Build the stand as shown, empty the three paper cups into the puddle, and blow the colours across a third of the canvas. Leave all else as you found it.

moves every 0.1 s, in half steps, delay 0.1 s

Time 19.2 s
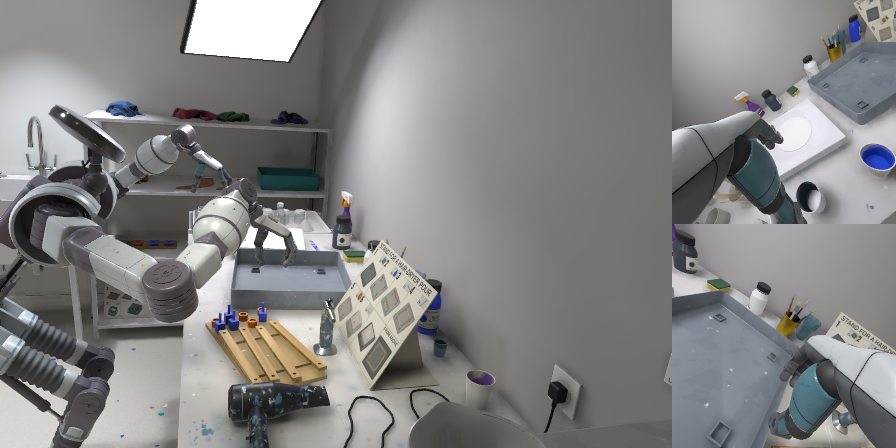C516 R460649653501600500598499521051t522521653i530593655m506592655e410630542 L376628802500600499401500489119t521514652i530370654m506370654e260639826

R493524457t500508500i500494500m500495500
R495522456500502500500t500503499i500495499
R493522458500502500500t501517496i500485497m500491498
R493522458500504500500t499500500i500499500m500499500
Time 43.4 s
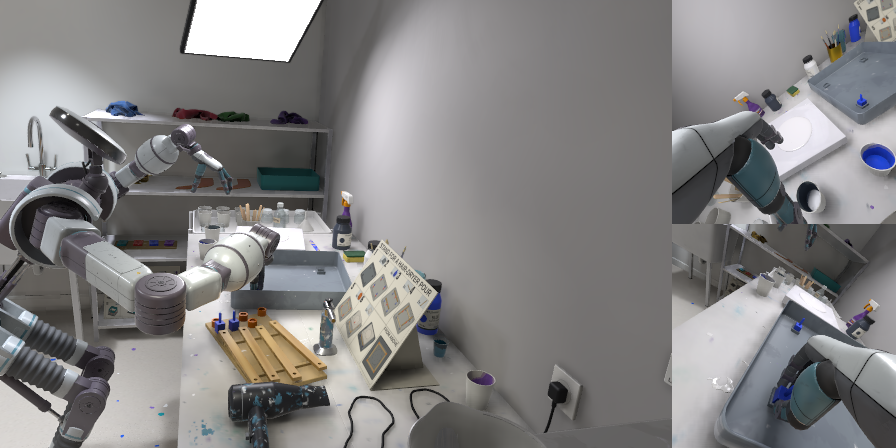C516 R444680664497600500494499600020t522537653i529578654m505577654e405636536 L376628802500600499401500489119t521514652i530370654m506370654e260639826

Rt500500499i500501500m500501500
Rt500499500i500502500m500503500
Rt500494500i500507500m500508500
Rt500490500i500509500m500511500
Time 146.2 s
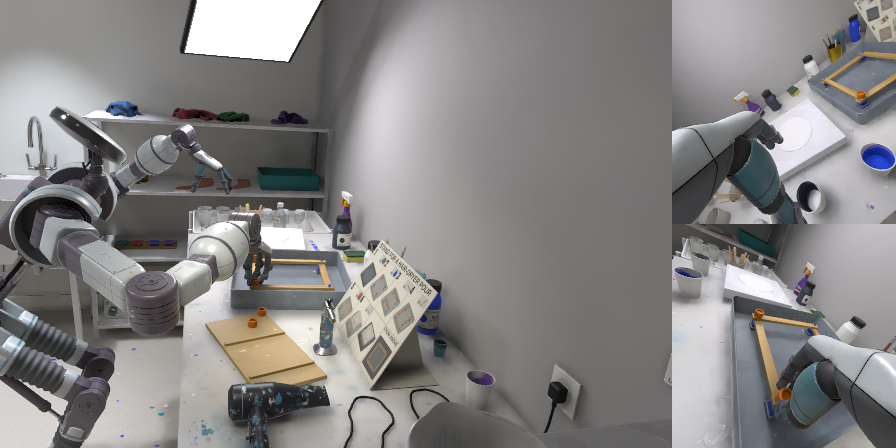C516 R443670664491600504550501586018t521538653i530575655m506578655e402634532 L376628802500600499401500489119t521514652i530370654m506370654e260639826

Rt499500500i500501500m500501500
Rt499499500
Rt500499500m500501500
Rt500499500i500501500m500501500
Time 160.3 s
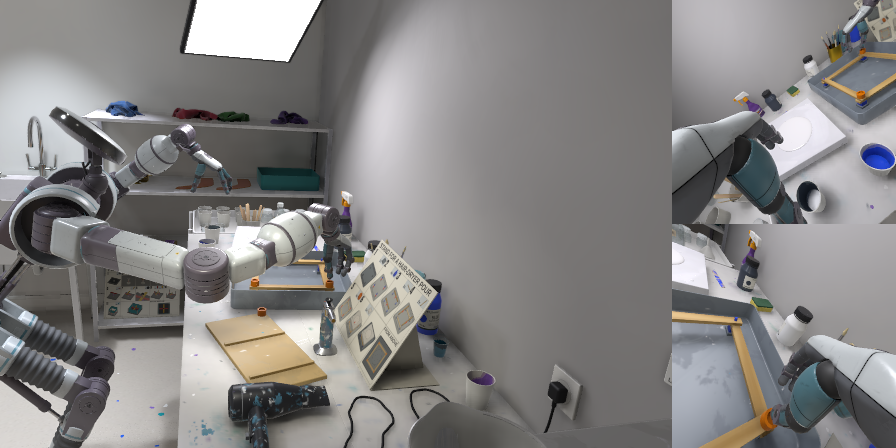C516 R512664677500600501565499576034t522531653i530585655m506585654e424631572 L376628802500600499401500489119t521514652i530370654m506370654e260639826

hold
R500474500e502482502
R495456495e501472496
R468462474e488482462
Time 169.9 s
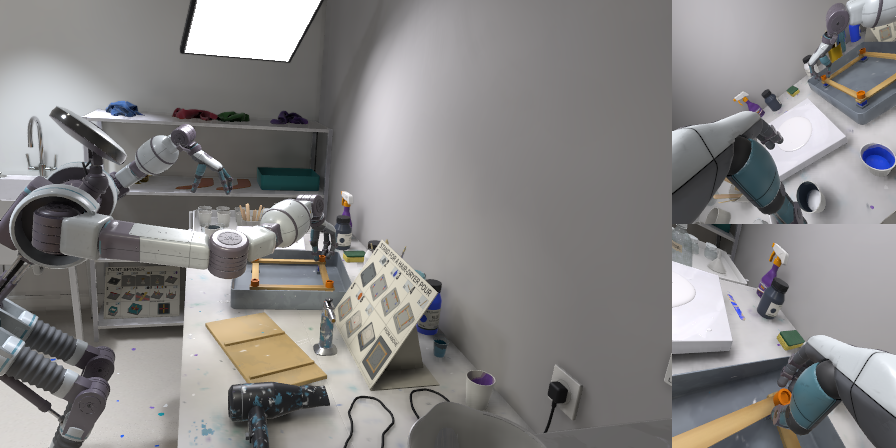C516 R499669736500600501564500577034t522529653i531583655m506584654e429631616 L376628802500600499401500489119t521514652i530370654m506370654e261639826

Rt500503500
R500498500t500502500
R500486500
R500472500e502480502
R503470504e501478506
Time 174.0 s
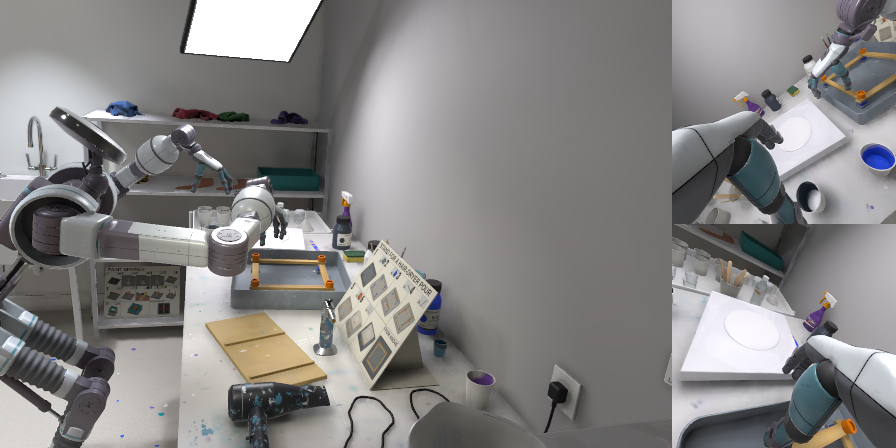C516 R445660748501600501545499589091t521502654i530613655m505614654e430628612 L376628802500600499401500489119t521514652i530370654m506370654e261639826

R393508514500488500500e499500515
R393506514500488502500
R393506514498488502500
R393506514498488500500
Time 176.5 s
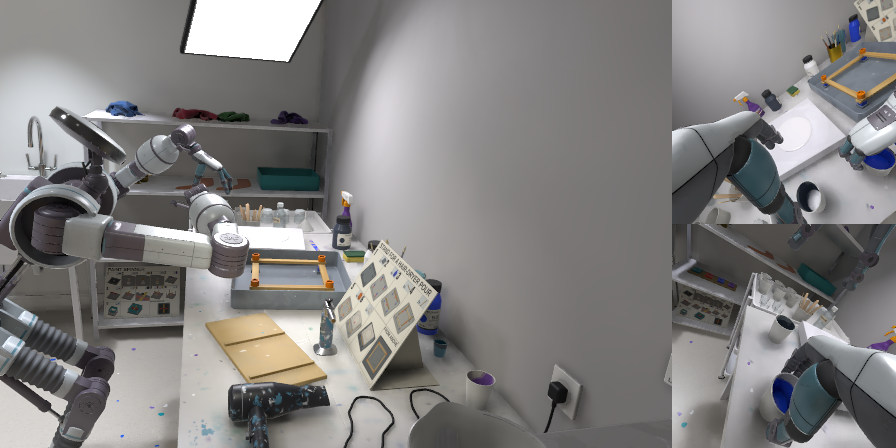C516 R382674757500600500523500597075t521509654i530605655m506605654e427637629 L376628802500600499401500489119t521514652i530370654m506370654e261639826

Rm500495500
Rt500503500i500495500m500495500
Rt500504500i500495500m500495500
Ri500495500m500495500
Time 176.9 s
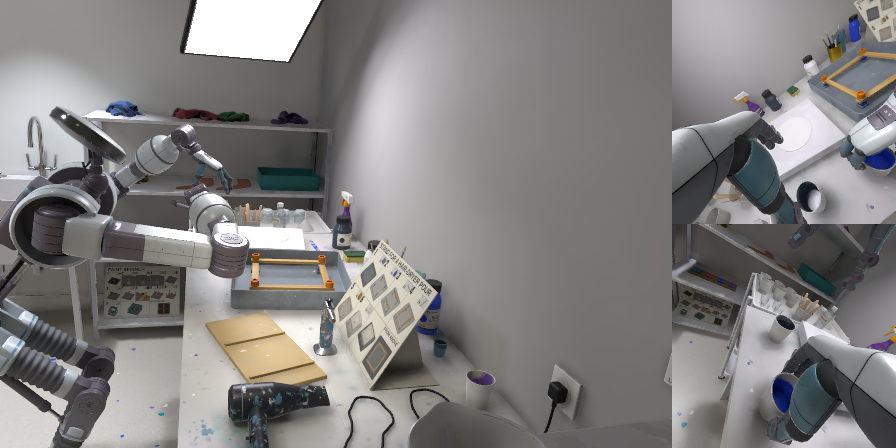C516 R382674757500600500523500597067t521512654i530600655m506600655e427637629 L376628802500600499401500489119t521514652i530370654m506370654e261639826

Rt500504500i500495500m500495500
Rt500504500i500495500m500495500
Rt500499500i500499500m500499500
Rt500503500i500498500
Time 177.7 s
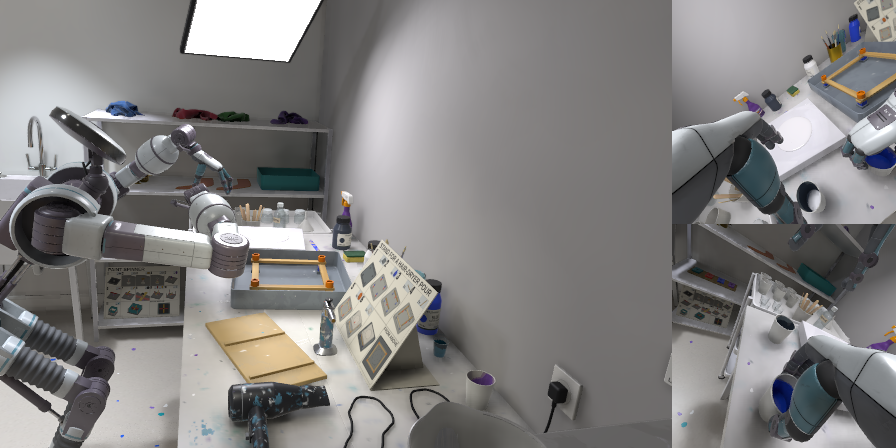C516 R382673757500600500523500597058t521517653i530595655m506595654e427637629 L376628802500600499401500489119t521514652i530370654m506370654e261639826

R514462452m500497500
R524476421e512484420
R532490401e509490398
R534496399e504498391
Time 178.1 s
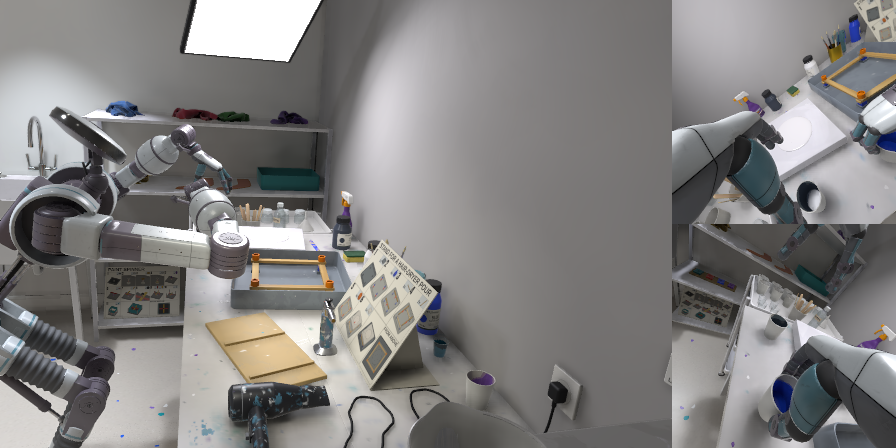C516 R387666742501600501523499597056t521517653i530593654m506593655e429633613 L376628802500600499401500489119t521514652i530370654m506370654e261639826

R532502399498500500500e497504390
R531502402e493502389
R530502400e486500386
R532500399e480500386
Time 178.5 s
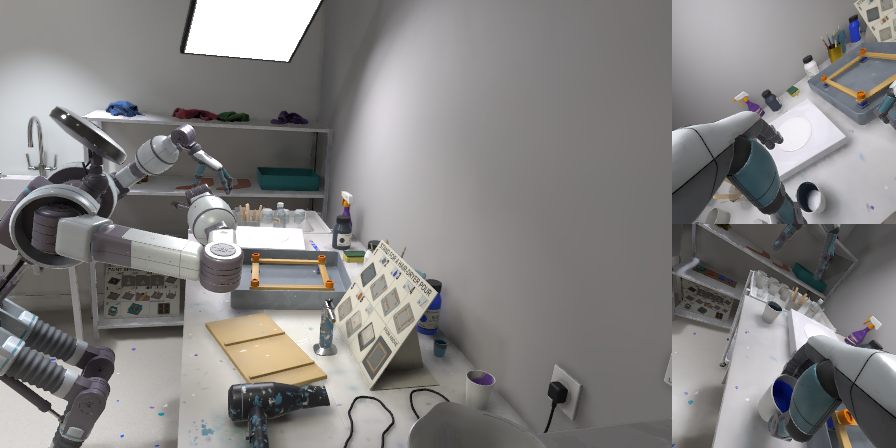C516 R392666723501600500523499597055t521517653i530593654m506593655e429633595 L376628802500600499401500489119t521514652i530370654m506370654e261640826

R532500399e473498383
R532504399e468498384
R532504401e460498388
R530508410e457500394
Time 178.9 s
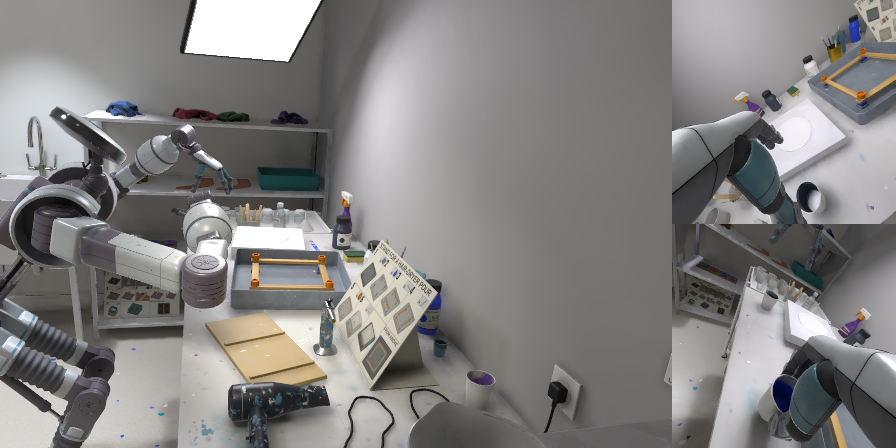C516 R399667701501600500523500597055t521517653i530593654m506593655e423634569 L376628802500600499401500489119t521514652i530370654m506370654e261640826

R519524443e469508429
R506540478t501505500m500498499
R502534498
R500518502
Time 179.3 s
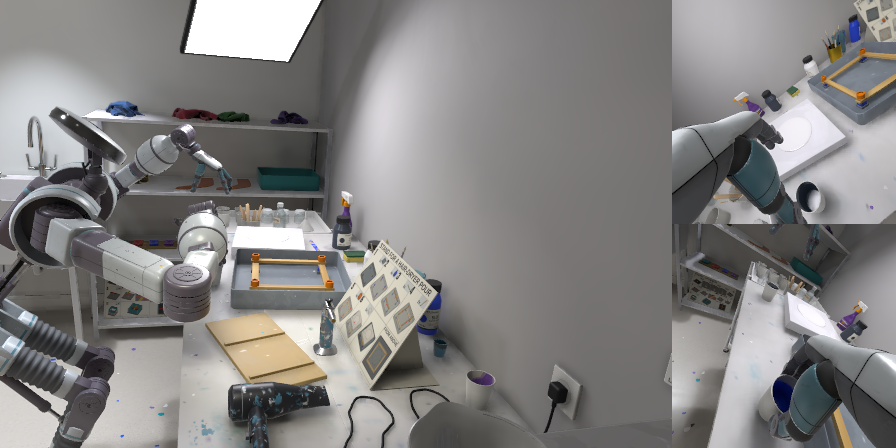C516 R402673691500600500523500597054t521518653i530592654m506592654e416637554 L376628802500600499401500489119t521514652i530370654m506370654e260639826

hold
R500500500
R500500500
hold
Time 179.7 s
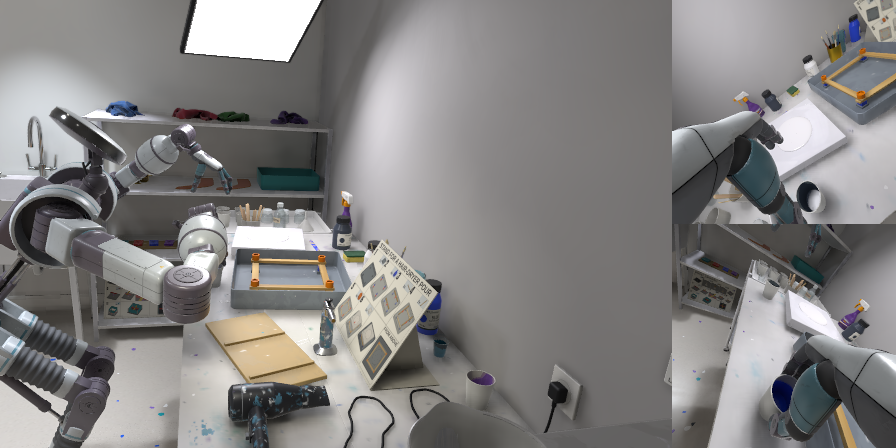C516 R402674691500600500523500597054t522518653i530592654m506592654e416637554 L376628802500600499401500489119t521514652i530370654m506370654e261639826

Rt500504500m500499500
Rt500501500i500499500
Rt500499500i500501500m500501500
hold
Rt500499500i500501500m500501500
Rt500499500i500501500m500502500
Rt500496500i500503500m500503500
Rt500493500i500509500m500509500
Rt500491500i500512500m500511500
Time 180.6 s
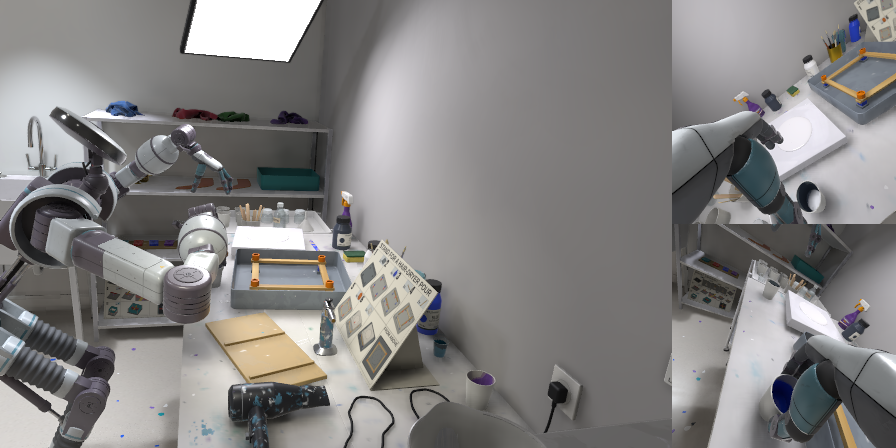C516 R402674691500600500523500597061t521515653i530596654m506596654e416637554 L376628802500600499401500489119t521514652i530370654m506370654e261639826

Rt500492500i500512500m500512500
Rt500496500i500507500
Rt500499500
R500498500 L501500504
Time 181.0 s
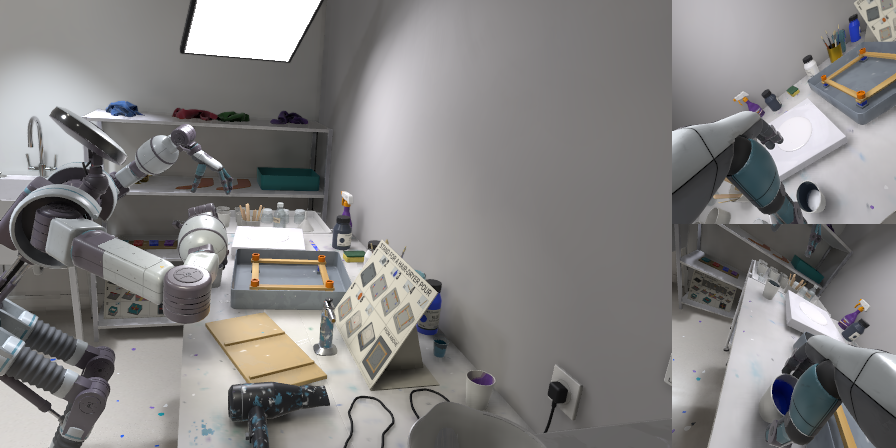C516 R402674691500600500523500597082t521506653i530608654m506609654e416637554 L376628802500600499401500489119t521514652i530370654m506370654e261639826

R500484500t500501500 L507500523
R500464500 L515502550
R500444502 L520502577
R499432506e512458516 L524502597
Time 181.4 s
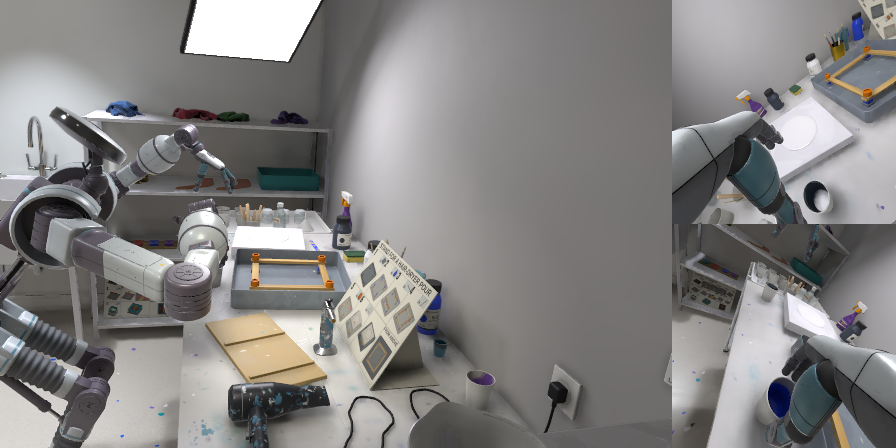C516 R402668691500600500523500597081t521507653i530608654m506609654e416635554 L378628809500600499401500489119t521514652i530370654m506370654e260639826

R494434528e522458538 L528502604
R487448554e532468567 L528504604
R483474575e537484588 L529504600
R481492586e535492597 L528504594
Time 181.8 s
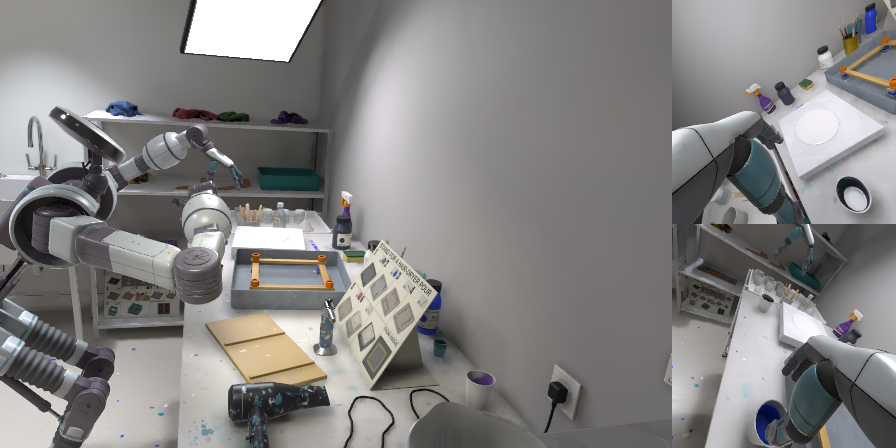C516 R401656699500600500523500597081t521507653i530608654m506609654e421627562 L384629831499600499401499489119t521514652i530370654m506370654e259631827

R480500590e530496606 L525502581
R479498594e526496607 L520498567
R478498599e521496610 L513496542502500498500
R476500601e515496611
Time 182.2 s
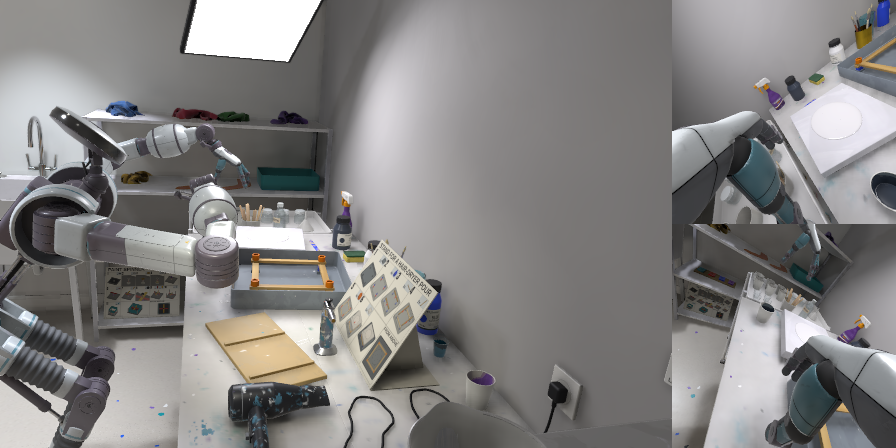C516 R396655721500600499523501597081t521507653i530608654m506609654e429625591 L388629848499600499401499489119t521514652i530370654m506370654e255602825

R477502603e510496608 L503502505
R477500603e504494607
R478500601e498494607
R478500599e493494604
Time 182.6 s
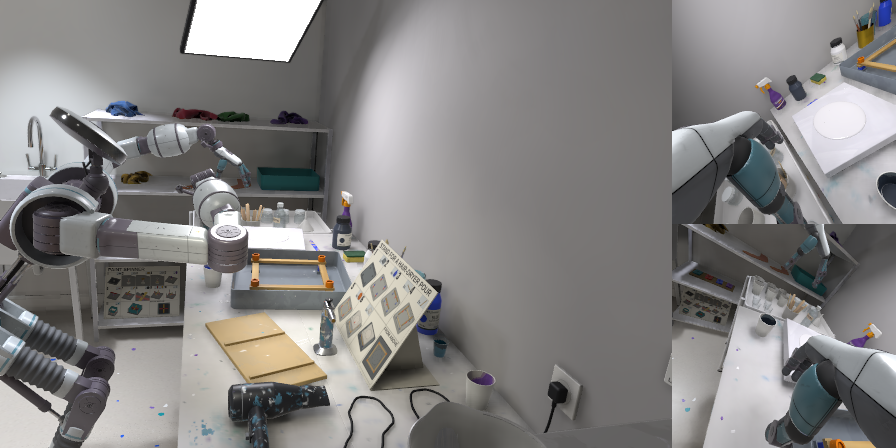C516 R391656741500600499523501597081t521507653i530609654m506609654e430624609 L389630849500600499401500489119t521514652i530370654m506370654e255603825

R478500601e490496598
R479500603e484494599
R476500601e480494598
R476500601e475494597
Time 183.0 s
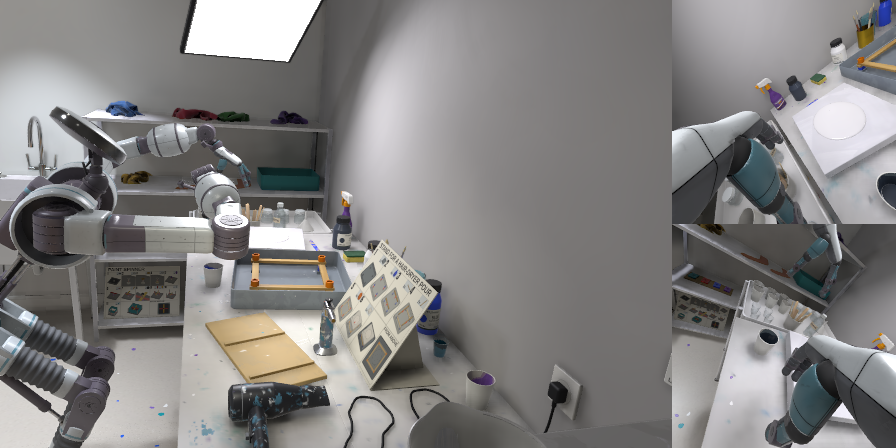C516 R386656765500600499523501597081t521507653i530609654m506609654e427622637 L389630848500600500401500489119t521514652i530370654m506370654e255603825

R478500601e472494592
R478500601e471462584
R478500601e466422581
R478500601e458398580
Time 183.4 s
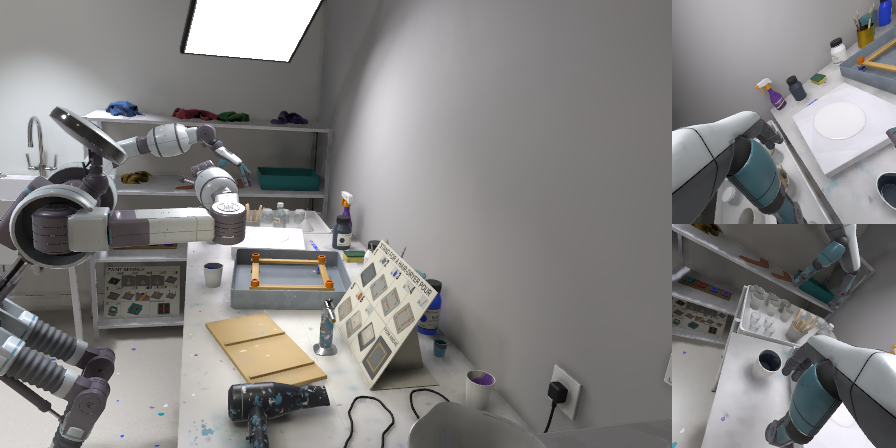C516 R382656784500600499523501597081t521507653i530609654m506609654e422618652 L389630848500600500401500489119t521514652i530370654m506370654e255603825

R480506598e455430577
R483518594e455480577 L500500500
R488534568
R495546536
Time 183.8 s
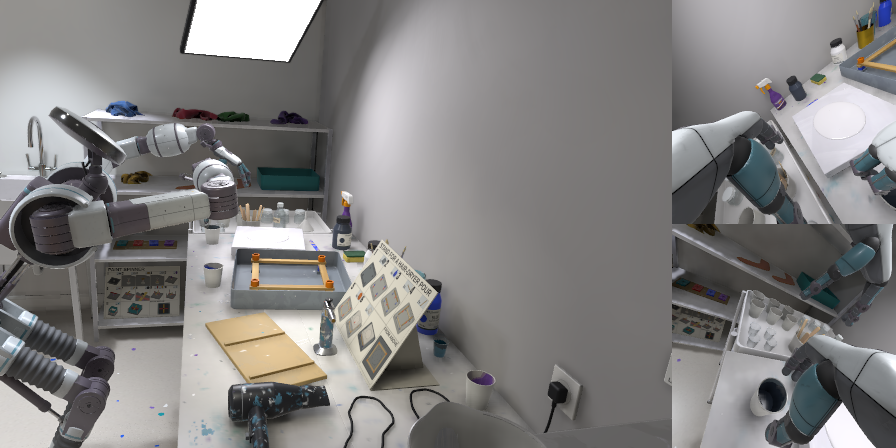C516 R377658805500600499523501597081t521507653i530609654m506609654e412605670 L388630848500600500401500489119t521514652i530370654m506370654e255603825

R500538510
R502516502
hold
hold
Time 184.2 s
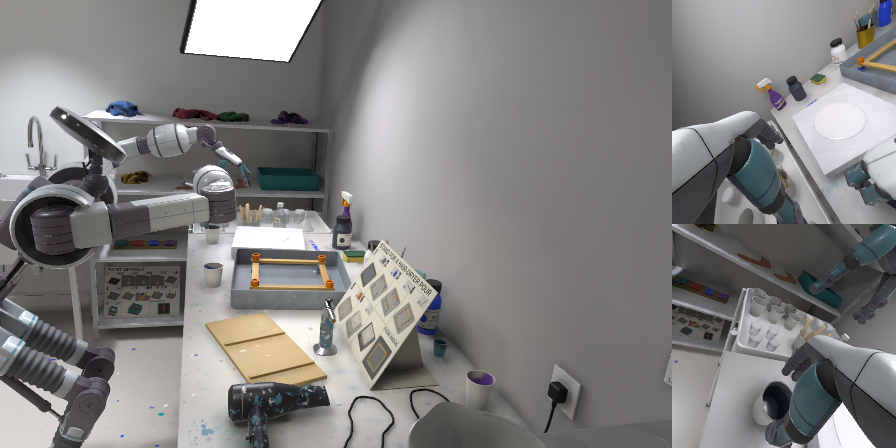C516 R377664807500600500523500597081t521507653i530609654m506609654e410609674 L389630848500600500401500489119t521514652i530370654m506370654e255603825

R500514500t500501500i500499500m500499500
R500528502t500503500i500498500
R500542502t500506500i500496500m500498500e500518502
R500546500t500501500i500499500m500499500e500518502
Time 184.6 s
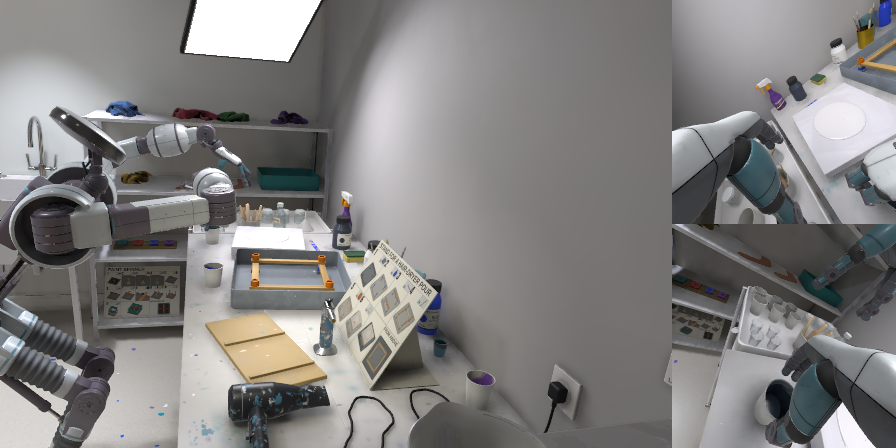C516 R377668808500600500523500597079t521509653i530607654m506608654e410611674 L389630848500600500401500489119t521514652i530370654m506370654e255603825

R500532500
R500512500
hold
hold
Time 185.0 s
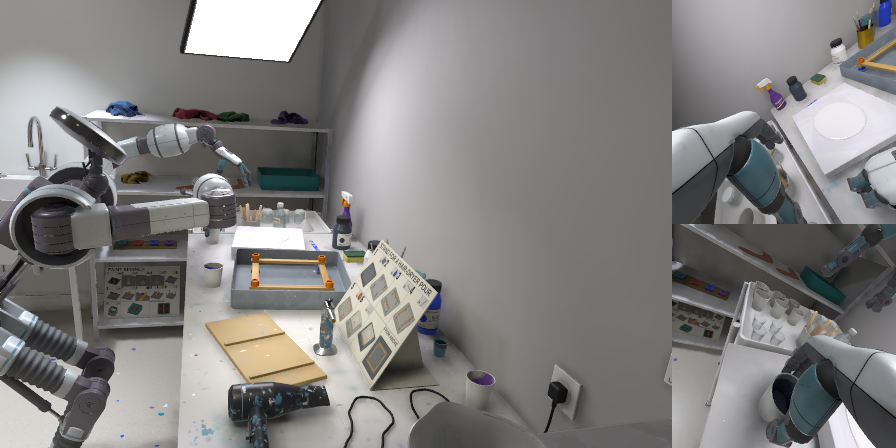C516 R377674808500600500523500597077t521509653i530607654m506607654e410614674 L389630848500600500401500489119t521514652i530370654m506370654e255603825

Rt500502500i500498500m500498500
Rt500505500i500494500m500495500
hold
Rt500505500i500495500m500495500
Rt500504500i500495500m500495500
Rt500504500i500495500m500495500
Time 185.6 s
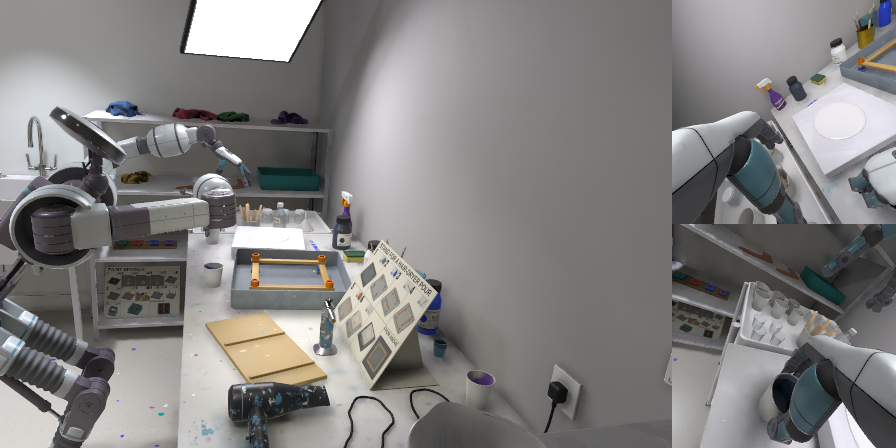C516 R377674808500600500523500597067t521514653i530601654m506603654e410614674 L389630848500600500401500489119t521514652i530370654m506370654e255603825

Rt500504500i500495500m500495500
Rt500504500i500495500m500495500
Rt500499500i500501500m500495500
Rt501500500i501500500m500501500
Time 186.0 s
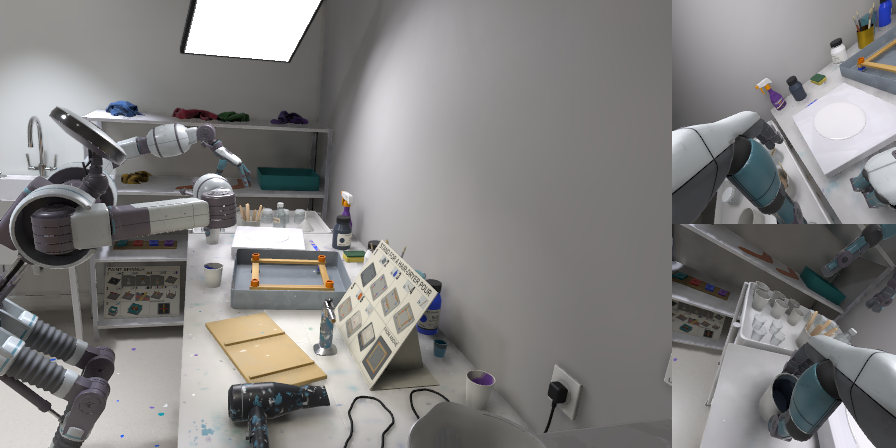C516 R377674808500600500523500597059t521517653i530596655m506596654e410614674 L389630848500600500401500489119t521514652i530370654m506370654e255603825

Rt500504500i500498500m500501500
Rt500506500i500496500
R500496500m500498500
R500474500i500496500
R502448500t500505500m500497500
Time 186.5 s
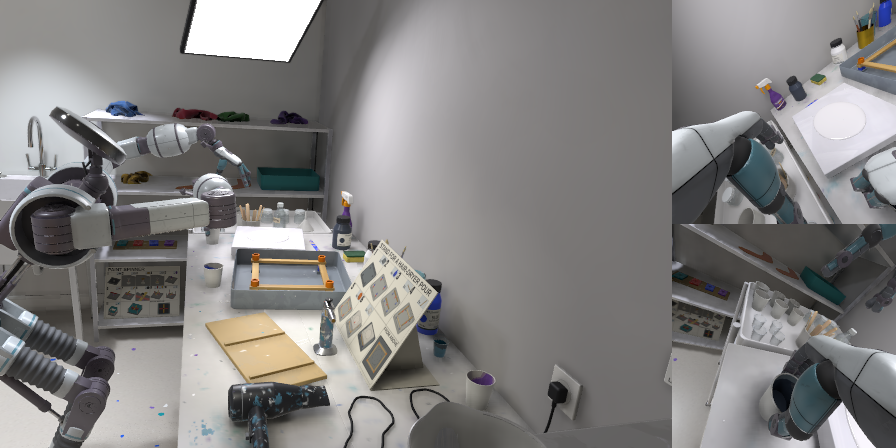C516 R377673808500600500523500597058t521518653i530596655m506596654e410613674 L389630848500600500401500489119t521514652i530370654m506370654e255603825

R502418498e498456498
R501400494e498442492
R505396476e506440478
R509406455e512428461
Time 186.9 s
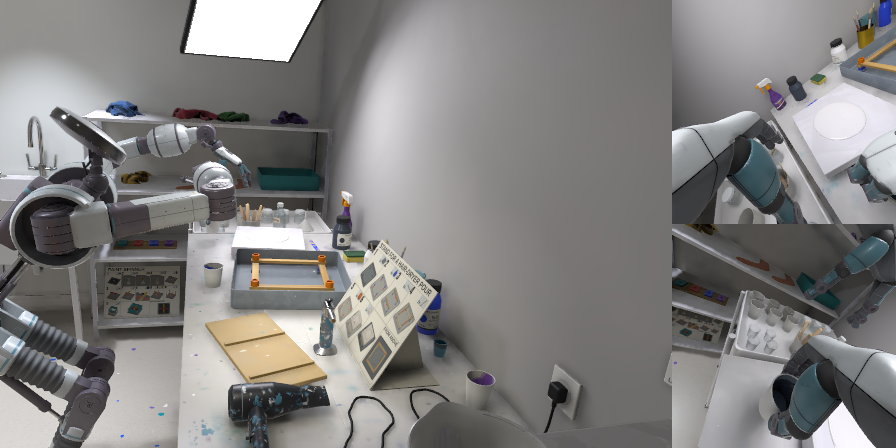C516 R377655807501600500523500597056t521519654i530595655m506595655e411602671 L389630848500600499401500489119t521514652i530370654m506370654e255603825

R516428429e523422432
R520452408e531440416
R521478395e540476406
R523494393e541494402
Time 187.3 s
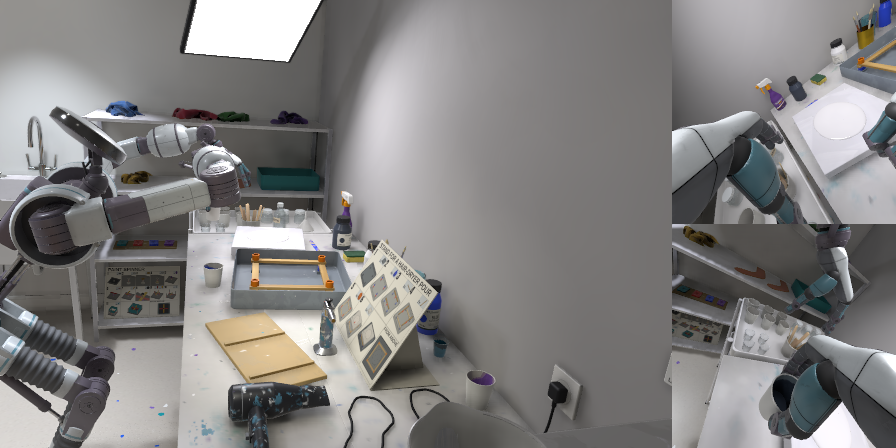C516 R380642793501600500523499597055t521519654i530594655m506595655e415591660 L389630848500600499401500489119t521514652i530370654m506370654e255603826

R524502391t500505499i500496499m500497499e538502398
R524500391e532498397
R522504389e527502396
R522498391e523510397
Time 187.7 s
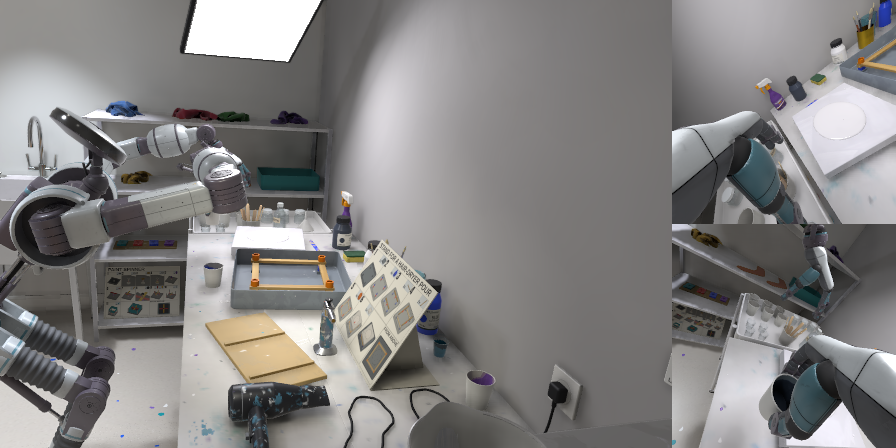C516 R385641770501600501523499597054t521519653i530594654m505594654e423590638 L389630848500600499401500489119t521514652i530370654m506370654e255604826

R522504391e523532397
R525504393e517528394
R524504391e510516390
R522500389e503510387
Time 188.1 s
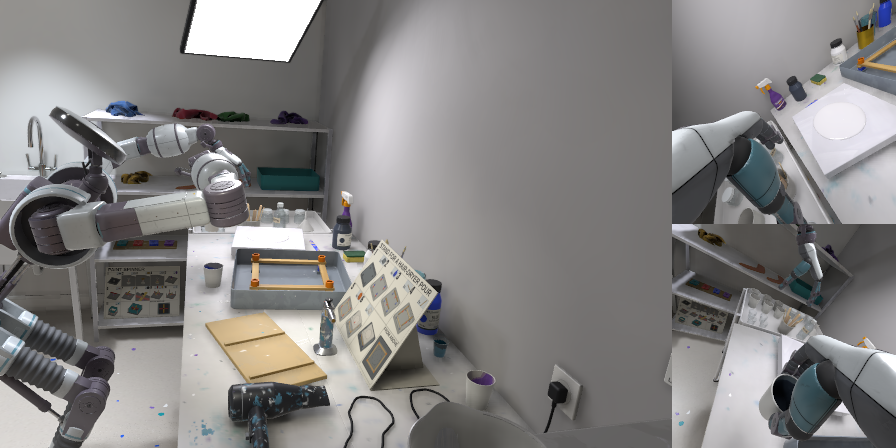C516 R389641747501600501523499597054t521519653i530593654m505594654e427594614 L389630848500600499401500489119t521514652i530370654m506370654e255604826

R522500389e497508386
R522502391
R525502393
R524502391e477518380
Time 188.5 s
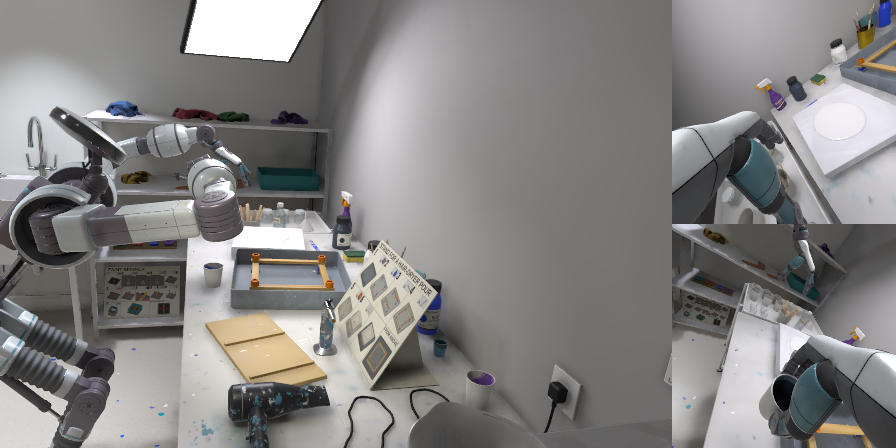C516 R394641720501600501523499597054t521520653i530593654m505594654e426598583 L389630848501600499401500489119t521514652i530370654m506370654e255603826

R522502391e469512380
R522502391e461514381
R522502391e455520383
R524502391e447522384
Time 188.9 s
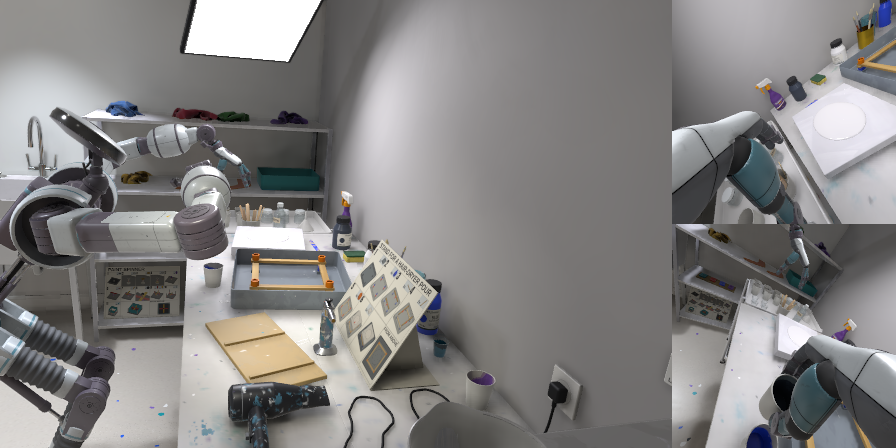C516 R399640697501600501523499597053t521520653i530593654m505594654e418601557 L389629848501600499401501489119t521514652i530370654m506370654e255603826

R524504391e439522386
R524502391
R523512393
R520530400
